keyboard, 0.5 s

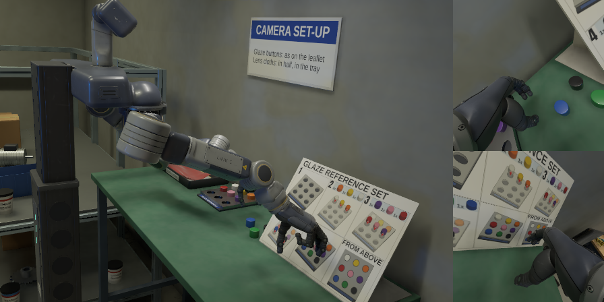R 220 520 1006, 7 100 4, 100 -7 -7, 83, tips 14 -2 124, 23 95 126, 6 95 126, -10 40 66, -22 39 59. L 121 563 1423, 8 100 -3, -94 7 -35, 44, tips 15 -18 125, 24 -76 125, 6 -77 125, -10 -40 66, -21 -39 59. Base. Camera 627, 2 26 97, 100 -6 0

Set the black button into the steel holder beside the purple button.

R> x1 L> d33 f5 s64 e14 l1
